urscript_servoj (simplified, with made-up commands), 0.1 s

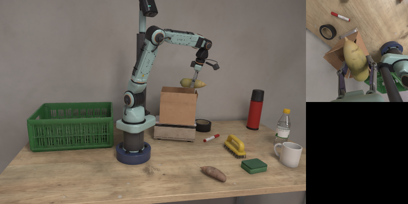R joints 7 17 71 97 -1 80 46, 154 281 345, -26 9 -96, 31 -94 -17, 49. Camera 630 -739 543, -56 79 -27, 81 59 3
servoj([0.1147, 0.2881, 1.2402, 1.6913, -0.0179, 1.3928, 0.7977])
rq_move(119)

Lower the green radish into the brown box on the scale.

servoj([0.0673, 0.3299, 1.3972, 1.8021, 0.0203, 1.2313, 0.8874])
rq_move(176)
